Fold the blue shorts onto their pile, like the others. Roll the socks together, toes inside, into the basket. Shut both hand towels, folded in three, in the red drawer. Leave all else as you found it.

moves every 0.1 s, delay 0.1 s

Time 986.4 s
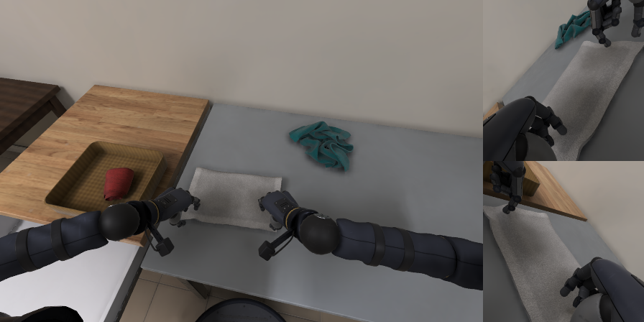C552 R520654316494599513452486586023t515521624i515573626m506543574r490540566l479539559e614604269 L461656319509599511439514422022t515479624i516428625m506457574r490459566l478461559e372594260 E504552

R511499486497489499500t500504499i500495499 L491496496497501503500t499498500i499501500
R510500489497491499500t500501500i500498500 L493497497497501502500t500496499i500504499
R507500492498494499500t500505499i500495499r500500499 L495498498t501491499i501509499m500500497r500500497l501500498
R504500496499497500500t500510498i501490498m500500497r500500497l500500497 Lt500501500i500499500m500500501r500501500l500500501
Rt500499500i500501500m500500501r500500501l501500500 Li499496501m500500501r500500501
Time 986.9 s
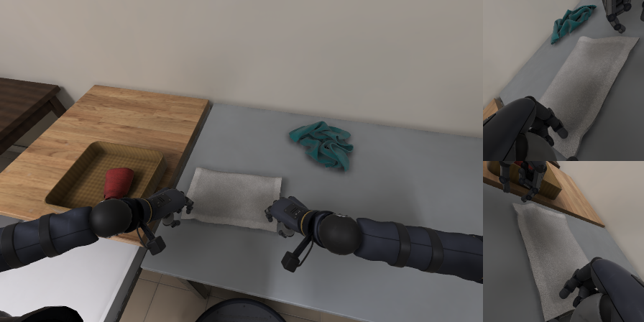C552 R524654311494599508440489579012t515528623i516566624m506543573r490540565l478539559e620598267 L458655318505600507438509422012t516472624i516434624m506457572r490460564l479461558e370590260 E504552

R500500500m500500501r500500501l500500501 Li499495501
hold
hold
R499501501501501500500 L500501502
R498502502501503500500 L501502504500499500500
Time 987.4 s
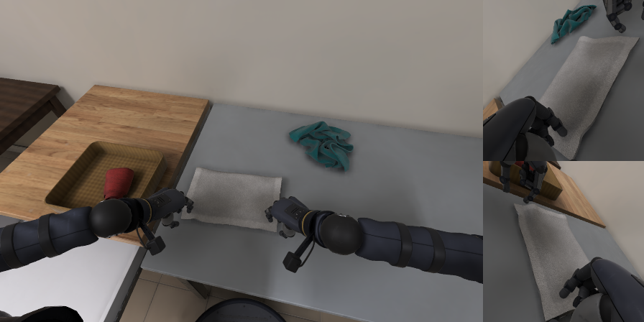C552 R524654311493599509440489579018t515523624i515570625m506543574r490540566l478539560e620598267 L458655318505600507438509422020t515477624i515429625m506457574r490459566l478461560e371590260 E504552

R496504504501505501500 L503503506501498499500
R494506505502506501500i500501500 L503505507501498499500
R495507504502506501500 L503506506501498499500
R496506503502506501500 L502506506502498499500e503505502
R497507502502507501500 L502506505502498499500
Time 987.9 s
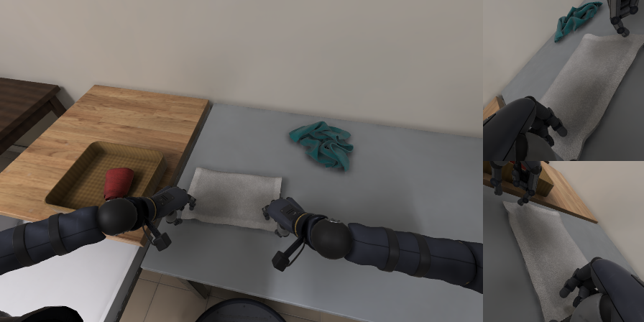C552 R522657313493599512449486585019t515523624i515571625m506543574r490540566l478539560e616604266 L459658322507599509441511420020t515477624i515429625m506457574r490459566l478461560e373594261 E504552

R497507502502507501500 L502507503501498499500
R498507501502505501500 L501507501501498499500
R499508500501504501500 L500507501
R499509500e497504499 L500508500501499500500
R500508500e498502500 L500509500
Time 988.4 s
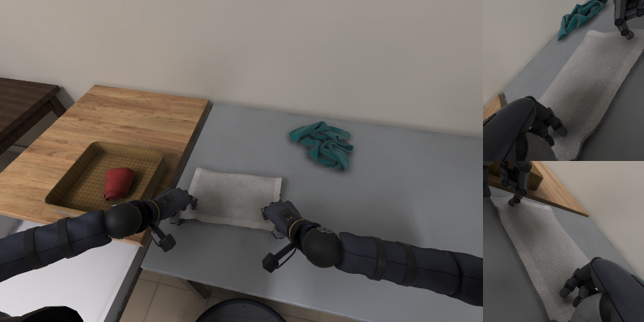C552 R521661314492599515457483589019t515523624i515571625m506543574r490540566l478539560e613608264 L460662323508599511444514419020t515477624i515429625m506457574r490459566l478461560e374596260 E504552

R500506500e499501499 L500507500
R500505500e499501499 L500505500
Re500501500
Rt500502500i500498500 Lt501498500i500502500
Rt500502500i500497500 L500504500499500500500t501495500i500506499m500500499r500500499l501500499
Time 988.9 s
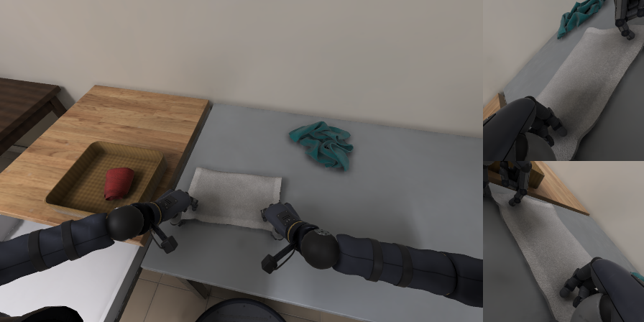C552 R520663314492599515457483589018t515524624i515571625m506543574r490540566l478539560e613609264 L460663323508599512444514418019t514477624i515429625m506457574r490459566l478461560e374598260 E504552

R500503501499501499500t501508499i501492499m500500497r500500498l501500498 Lt501488498i501512497m500500497r500500497l501500497
R500503501498501499500t501513497i501487497r500500497 L500504501499500501500t502483496i502516495m500500497
R501502501498500499500t502515497i502485496m500500497r500500497l501500497 L500503501499500501500t502486497i502513497m500500497r500500497l501500497
R501501501t501512497i501488496m500500497r500500497 L501501501499500500500t501491498i501508498m500500497r500500497l500500498
R500501500499500499500i501492498m500500497r500500497l501500498 L501500500499500500500t500495499i500505499m500500497l500500498
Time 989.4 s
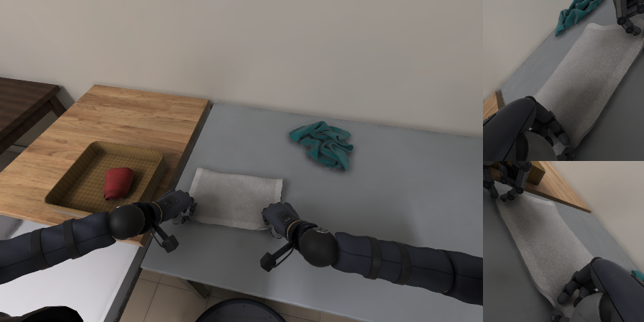C552 R521664314494599513457486589000t517539621i517556622m506543570r490540562l479539557e612609265 L460664323507599509444512418000t516460621i517446621m506457570r490460562l479460556e375598260 E504552

R500501499498500499500t500505499i501494499m500500497r500500497l501500498 L500500500499500501500t500495499i500505499m500500497r500500497l500500498
R500500500t500506499m500500497r500500497l500500498 L500500500499500501500t500495499m500500497l500499498
R500501501498500499500t500507498i501493498m500500497l500500498 L500501500499500501500t501494499i501505499m500500497r500500497l500499498
R500501500498500499500t500508498i501492498m500500497r500501497l500500498 L500501500499500501500i501506498m500500497l500499498
R500501500498500499500i501491497l500501498 Lt500493498i501507498m500499498r499499498l500499498
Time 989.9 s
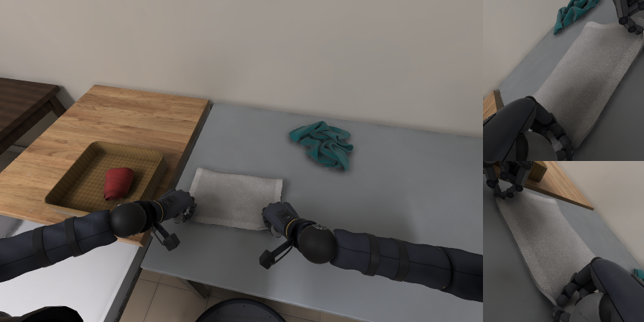C552 R521664314495599510457489590000t517540622i517555623m506543565r491540558l479539553e611609266 L460664323505600508444509418000t516458621i517448622m507457565r491460558l479459553e375598262 E504552

Rt500509497m500501498 L500501501499500501500m500499498l500499498
R500501501498500499500t500510497i501490497r499501499l500501499 L500501501498500501500m500499499
Rm500501499l500501499 Lt501492497i501508497m500499499r500499499
Ri501490496r499501499
Rt501511496i502489496r500502499l500501499 Lt501491497r500498499
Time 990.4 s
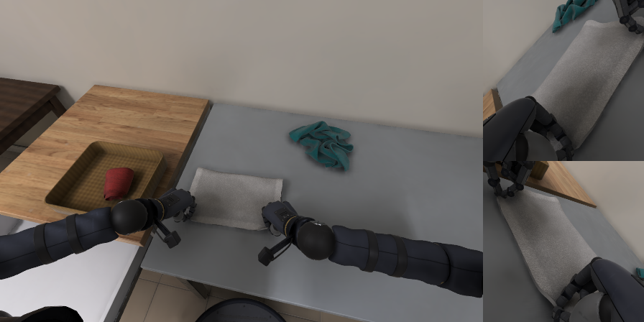C552 R520664314496600507457492590000t516540622i516555624m506545563r490542556l478541551e611608268 L460664323504600506443507418000t516458622i517449622m507455563r490458556l478458551e376598263 E504552

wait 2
Rt500512496 Li502509497
hold
Ri501488496
Ri501488495 Lt501489496i501509496
Li501509496
R501499500t501513495i502487495 L500499500
R501496501 L500496500
R501491502 L500491502
R500487503 L500487503
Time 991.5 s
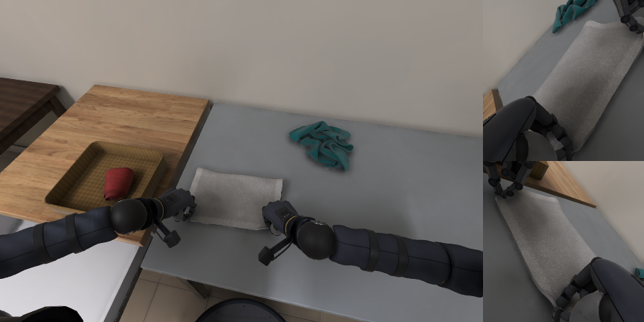C552 R521663314497600507457492590000t516540623i516554624m506545563r490543556l478542551e611608268 L460663323504600506443507418000t515458622i518449623m507455563r490457556l478458551e375597263 E504552

R500486504501501500500 L501486503501500500500i501510496
R501487504502502501500 L501487504502501499500
R501487504502503501500 L501487505502501498500t500501502i499498502m500502512r500503510l501503509
R502488506502503501500e501496503 L501487506502501498500
R502488507503503501500e501495504 L501488507503501498500t500500502i499500502
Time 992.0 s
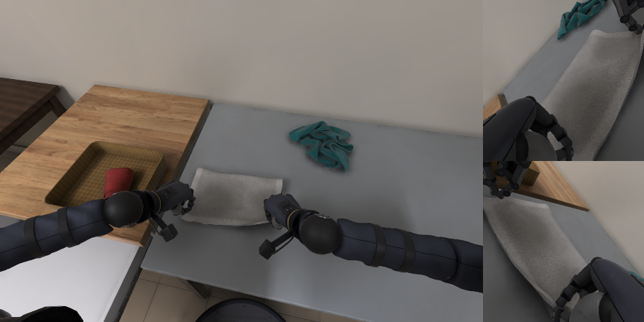C552 R521655317496599510460489591000t516540623i516554624m506545563r490543556l478542551e612606269 L461656326506599508443510419000t514459623i517447625m507457569r490459561l479461556e374595264 E504552

R502489508503503501500 L502489508503501498500t501498500i500503500
R502490508503503501500 L502490508502501498500t501493498i501508498m500499499r500499500l500499499
R501494505 L501493505t502486495i503514494m500500497r500500497l500500497
Lt501490497i501509497m500500497r500500497l501500497
L500500500t501495499i500504499m500500497r500500497l501500497
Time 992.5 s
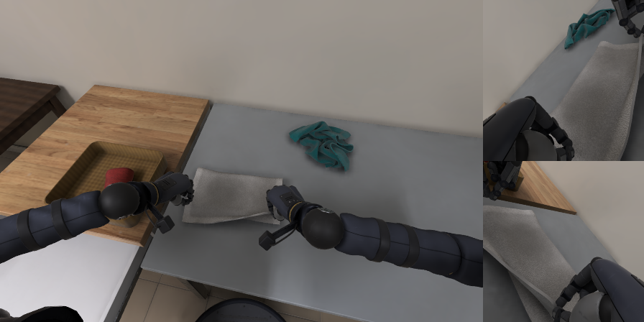C552 R522650320495599515465485592000t516540623i516554624m506545563r490543556l478542551e612605270 L461651329509599512442515420000t515459624i518449625m507457572r490460564l479461558e373593265 E504552

Ri502489495 L500500500t501497499i500503499m500500497r500500497l501499497
Rt501509498i501493498m500500502 Lt501496498m500500497l500499498
Rt499492503i499511503m499497516r500494506l501499502 Lr500499498
Rt499469504i500532504m498513546r499497534l504493519 Lt501497499i500499500m500500501r500499501l500500501
Rt500458502i504547500m497545557r496529562l501505545 Lt501496499i500499500m500500503r500500503l500500502
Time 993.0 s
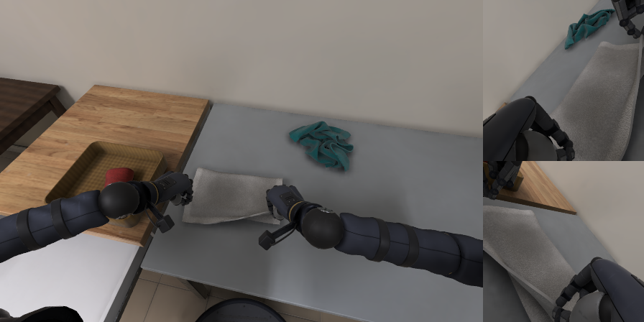C552 R522651320495599515465485592000t515540624i516556625m506543568r490541557l478541551e612605270 L461651329509599512442515420000t514461624i517450625m507457568r490460560l479460555e373593265 E504552

Rt501461498i504536497m498556542r496564556l495541553 Ll500500503
Rt500475496i504520496m500543515r498561529l489568531 Lm500500502r500500502
Rt500486497l495550507
Rm500512499r501513498l498522496 Lm500500501r500500501l500501501
Ri501502499r500508499l500507497 Lm500500501
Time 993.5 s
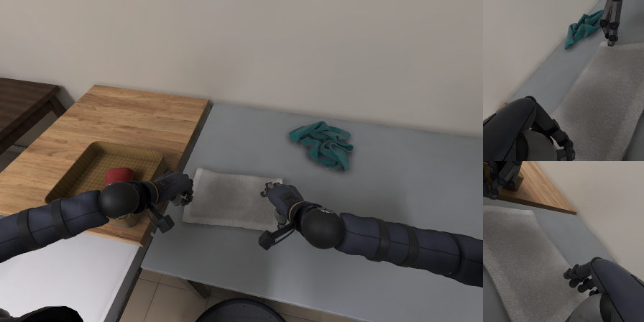C552 R522651320495599514465485592096t515489623i520604625m504599625r487600623l473596606e612605270 L461651329509599512442515420000t514461625i517450625m507457572r490459564l479460558e374593265 E504552

Rr500506499l500505498 Lt500498499i500496501m500500502
Rm500502500l499505497 Lt500509502i500488503m499500512r500502504l501500501
Lt499530502i499467503m498487535r499499526l502503514
Lt501541501i503451500m498457548r496474552l500492538
Lt501539497i504456496m498443538r497444551l495459547
